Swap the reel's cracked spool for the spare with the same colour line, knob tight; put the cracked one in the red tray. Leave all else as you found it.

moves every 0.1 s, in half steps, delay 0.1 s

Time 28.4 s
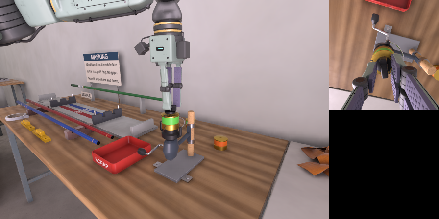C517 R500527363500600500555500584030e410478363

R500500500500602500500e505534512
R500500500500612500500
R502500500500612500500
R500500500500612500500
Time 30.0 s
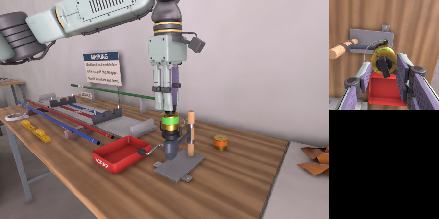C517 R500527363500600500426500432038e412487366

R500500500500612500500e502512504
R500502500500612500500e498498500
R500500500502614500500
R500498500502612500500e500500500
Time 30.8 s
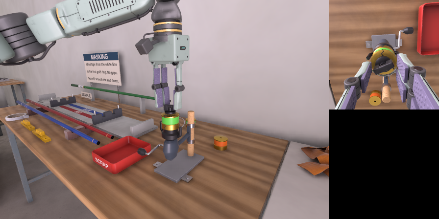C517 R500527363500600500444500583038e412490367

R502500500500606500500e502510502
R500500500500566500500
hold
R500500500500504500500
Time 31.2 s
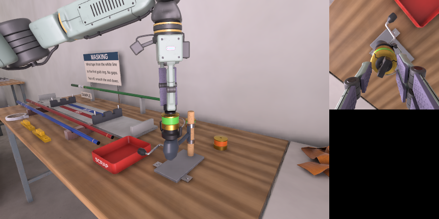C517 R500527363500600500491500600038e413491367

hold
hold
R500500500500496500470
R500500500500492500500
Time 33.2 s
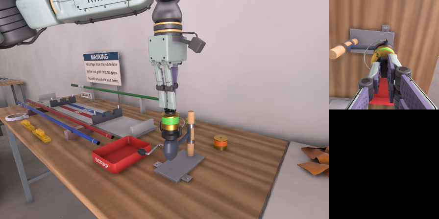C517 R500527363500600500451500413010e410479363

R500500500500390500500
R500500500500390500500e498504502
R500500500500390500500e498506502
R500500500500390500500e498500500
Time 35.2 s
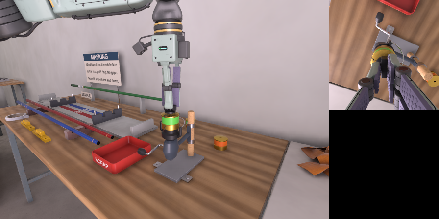C517 R500527363500600500530500595010e410475361

R500500500500534500500e499516508
R500500500500558500500
R500500500500580500500
R500500500500598500500
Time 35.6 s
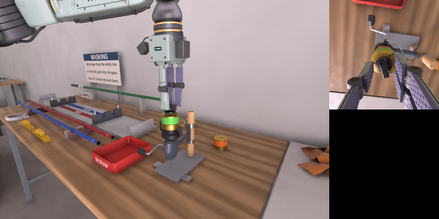C517 R500527363500600500567500574038e410479363

R500500500500606500500
R500500500500608500500
R500500500502608500500
R500500500502608500500e507532510
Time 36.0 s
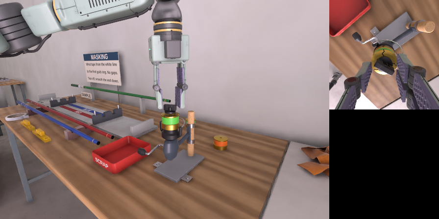C517 R500527363500600500599500512038e411483365

R500502500500608500500
R500502500500606500500e500500500
R500500500500608500500
R500498500500606500500
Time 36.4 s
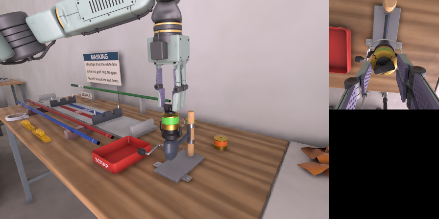C517 R500527363500600500576500435038e412487366

R500502500500606500500e498494498
R500500502502600500500
R498498500502564500500
hold
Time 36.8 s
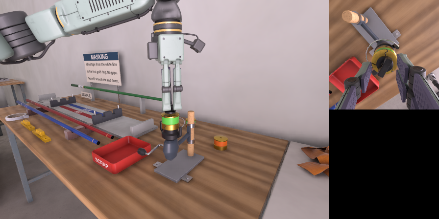C517 R500527363500600500512500401038e412487366

hold
hold
R500498500500496500470
R500500500500494500500
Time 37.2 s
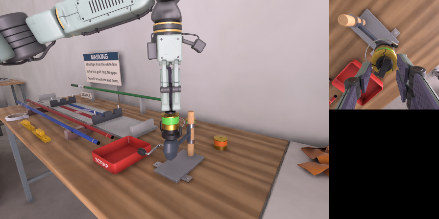C517 R500527363500600500509500400038e412488366

R500500500500486500500
R500500500500476500500
R500500500498456500500
R500500502500434500500
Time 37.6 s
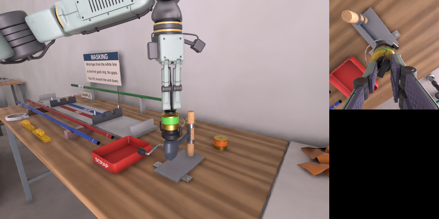C517 R500527363500600500523500403017e412487366

R500500502500414500500
R500500500500402500500
R500500500500396500500
R500500500500392500500
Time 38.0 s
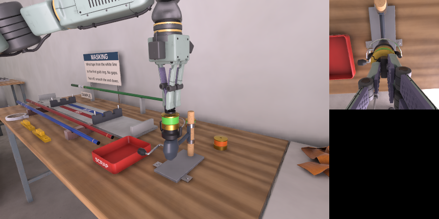C517 R500527363500600500579500438010e411483365

R500500500500392500500e498482494
R500498502500394500500e500494498
R500498502500394500500e500494498
R500496502500394500500e502502500
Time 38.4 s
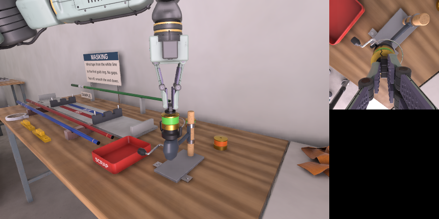C517 R500527363500600500597500525010e410478363

R500494500500392500500
R500494500500400500500
R500494500500440500500e498486494
R500498500500480500500
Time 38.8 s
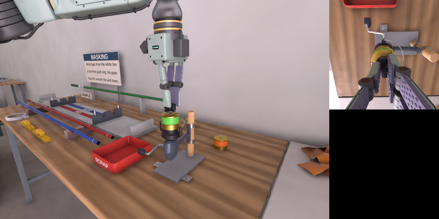C517 R500526363500600500560500580010e410475362

R500502502
hold
R500496500
R498480500500504500500
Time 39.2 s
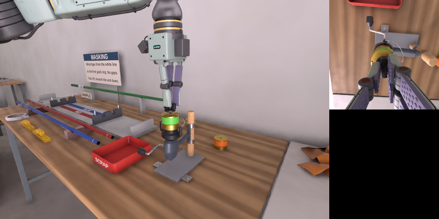C517 R500526363500600500559500581010e410476362

R496464498500506500500
R481468489500512500500
R463488480500522500500
R446524471500536500500
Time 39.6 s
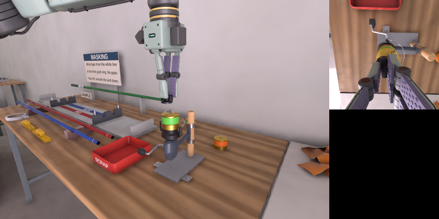C517 R496520361500600501567500574010e406473361

R436560466500546500500
R436584466498554500500
R442596468498558502500
R450604471500560502500e455570519
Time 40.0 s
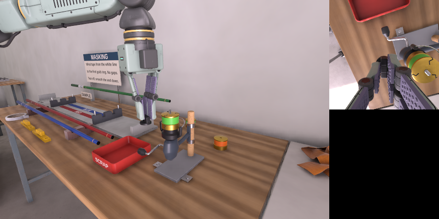C517 R482537354500600500590500543010e392483364

R455606475500560500500
R461602480500554500500
R465604482500550502500
R481584489500536502500
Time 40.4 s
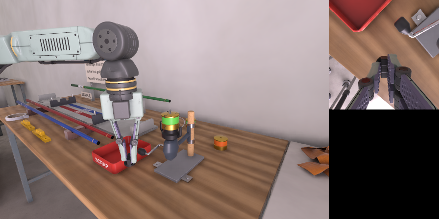C517 R474558350500600501600500506010e386495367

R490562495500522500500
R496542498500512500500
R500522500
R500510500
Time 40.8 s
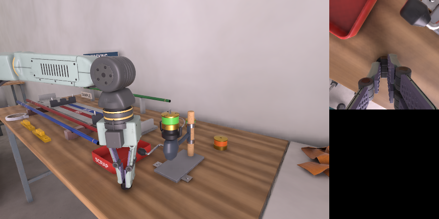C517 R472570349500600500600500491010e384502368

R500502500
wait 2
R500502500500500500540
R500502500500500500540
R500502500500500500540
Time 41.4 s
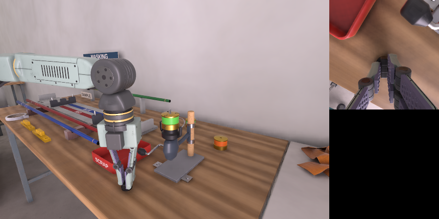C517 R472571349500600500600500491011e384503368

R500500500500500500540
R500498500500500500539
hold
hold
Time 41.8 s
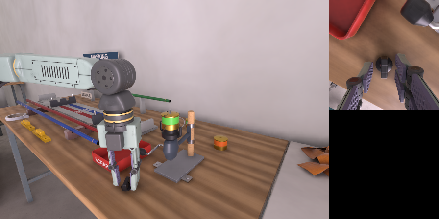C517 R472571349500600500600500491038e384503368

hold
hold
hold
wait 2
R500490500
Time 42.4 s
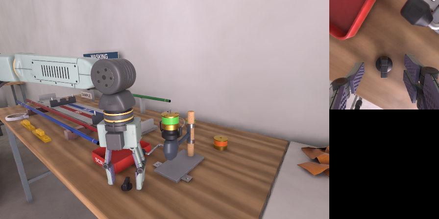C517 R472571349500600500600500491060e384503368

R500472500502502500500
R502446502510512499500e500474496
R506420504522528495500
R513406509533542492500
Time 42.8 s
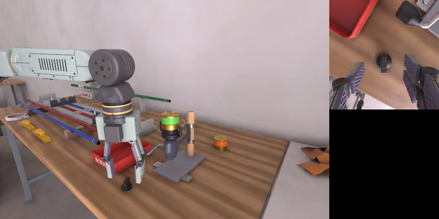C517 R472562349501600506599500484060e383497367

R523398515541552489500
R537398522545558481500
R548404527544560477500
R558418532538558472500
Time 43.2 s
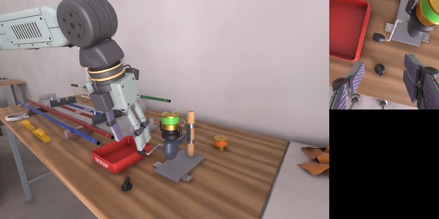C517 R477542352517594530587499451060e381488364

R570428536534556468500
R572446539528550470500
R568466536522540473500
R550502527515530477500
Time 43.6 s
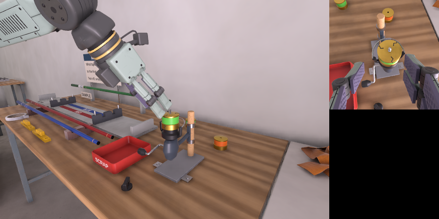C517 R492526359551578537560500420060e375492363

R529542516509522483500
R512556507505514488500
R504548502
R502528500
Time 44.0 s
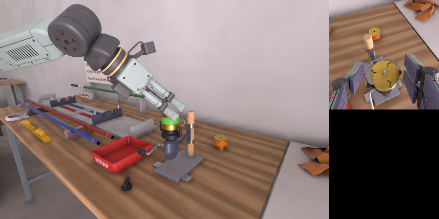C517 R499533363566567533544500410060e371507365

R500512500500500500500
hold
hold
R500500500500500500478
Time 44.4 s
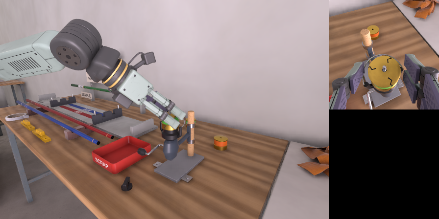C517 R499536363567567533544500410060e371508365

hold
hold
hold
hold
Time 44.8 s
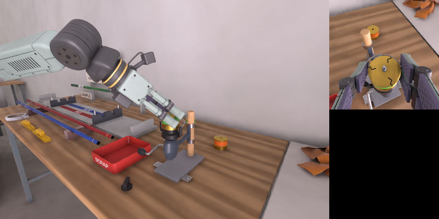C517 R499536363567567533544500410045e371508365

hold
hold
hold
R500490500
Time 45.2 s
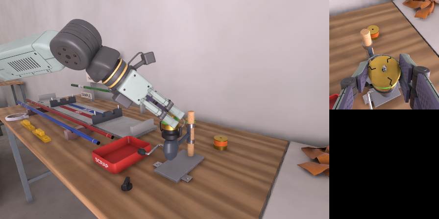C517 R499536363567567533544500410045e371508365

R500474500
R500462500
R500456500
R500452500
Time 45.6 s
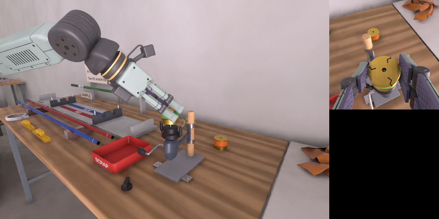C517 R499530363567567533544500410044e372504364

R498450500500498500500
R488460505500496500500
R473478516500492500500
R454506527500488500500
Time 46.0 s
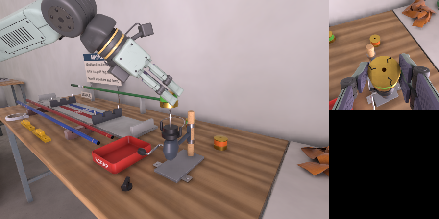C517 R497520364566567534546500411044e370499363

R438540536500484500500
R427560541500480498500
R423564543500478500500
R419566543500476502500
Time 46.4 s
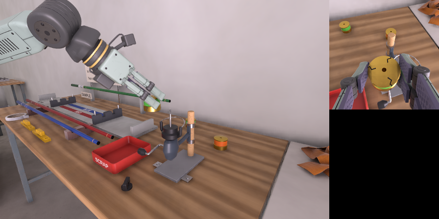C517 R483529372561566543557500418044e356508357

R421566543500476502500
R425570541500478500500
R431576538500478500500
R452570525500484500500
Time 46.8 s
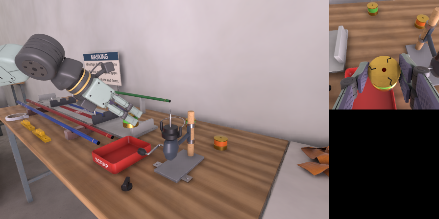C517 R466545382553566553570500429044e343519347

R475560512500490502500
R492542503500494502500
R498518500
hold
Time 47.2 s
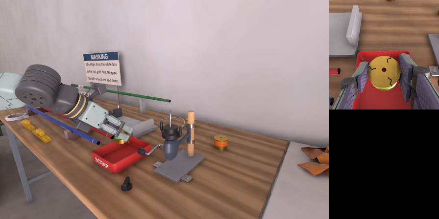C517 R461556385549567556575500434044e341525345

hold
R498518496e496504496
R495538492
R494546494
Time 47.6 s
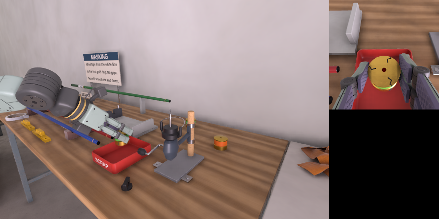C517 R461559384549567556575500434044e341527344

R498546496
R500536498
R500520500
R500510500
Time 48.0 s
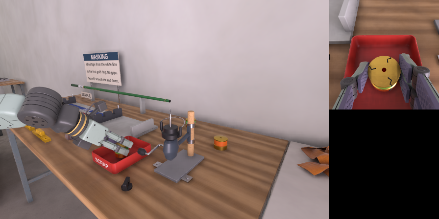C517 R460568383549567556575500434044e340533342

R500502500
hold
hold
R500500500500500500510
hold
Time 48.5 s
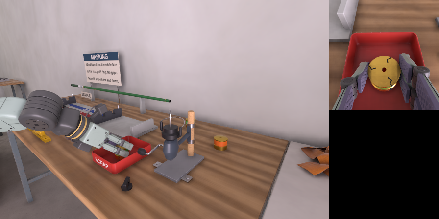C517 R460568383549567556575500434044e340533342

hold
hold
hold
R500498500
R500488500
